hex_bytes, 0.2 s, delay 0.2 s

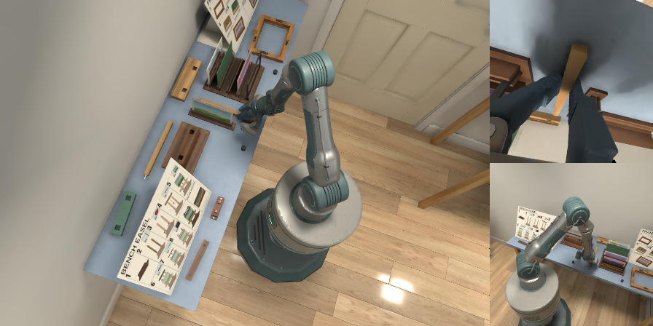R 113 1507 752, -47 87 17, -33 0 -94, 17. Base. Camera 1525, 8 94 33, 100 -9 0

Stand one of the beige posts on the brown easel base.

6EB7EE6B17DC7837BEE87800800800
